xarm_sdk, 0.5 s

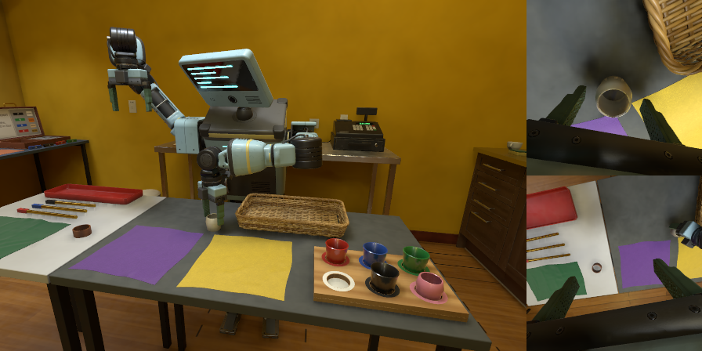R 374 -339 406, 0 0 -100, 0 100 0, 110. L 423 -53 46, 0 1 -100, 66 75 0, 80. Base. Camera 1232 221 435, -95 -12 -27, -13 99 1
right.set_servo_cartesian([374.3, -339.2, 406.1, 180.0, 0.1, -180.0])
right.set_gripper_position(850)
left.set_servo_cartesian([423.3, -53.2, 45.6, 179.8, -0.3, 138.5])
left.set_gripper_position(621)
base.move(0.0, 0.0, 0.0)

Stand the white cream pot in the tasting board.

right.set_servo_cartesian([374.3, -339.2, 406.2, 180.0, 0.1, -180.0])
left.set_servo_cartesian([423.5, -53.4, 30.9, 179.8, -0.2, 138.5])
